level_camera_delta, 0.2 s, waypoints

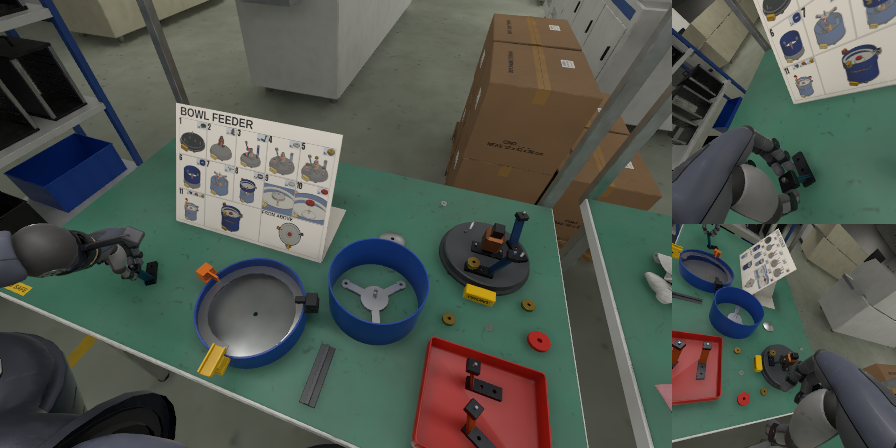R 438 307 153, 0 100 -1, -57 0 82, 23, tips 15 21 124, 15 74 126, 6 44 74, -10 40 66, -21 40 59. L -420 535 362, 0 100 0, 30 0 -95, 21, tips 15 -28 124, 23 -63 126, 6 -66 125, -10 -41 66, -21 -39 60. Base. Head 20 48. Camera 1440, 0 74 67, 100 0 0

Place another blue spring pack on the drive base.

R500500500500500500499t500500500i500500500m500499500r500500500l499500500 L500500500500500500492t500496500i500504500m500504500r500500500l500500500 B500500500
